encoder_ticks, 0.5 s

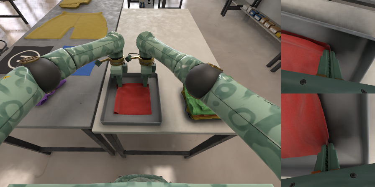R joints 80 -9 -67 27 104 -116 -17, 573 -25 28, -22 1 -98, 98 -1 -22, 2. L joints 84 9 -88 46 123 -109 -17, 573 107 27, -23 0 -97, 97 0 -23, 2. Torso joints 289. Base. Head 0 54. Camera 159 0 514, 59 0 -81, 0 -100 0
2956,1941,1290,2352,3231,730,1857,2,3006,2147,1049,2574,3442,805,1850,2,289,0,0,2048,2048,2663

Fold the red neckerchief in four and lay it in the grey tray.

2945,1972,1286,2423,3232,723,1894,20,3011,2164,1048,2610,3432,815,1864,20,289,0,0,2048,2048,2663
